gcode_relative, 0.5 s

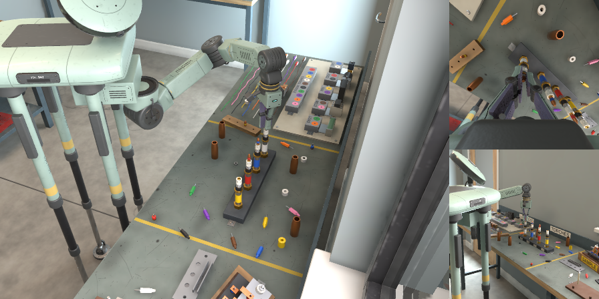R 661 -112 1024, 0 0 -100, 29 -96 0, 6. Base. Camera 444 -1230 1854, 5 76 -64, 100 -6 0

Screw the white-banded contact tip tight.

G91 G1 X-1.4 Y-0.5 Z-0.2 A-0.1 B0.0 C-62.0 S3.9
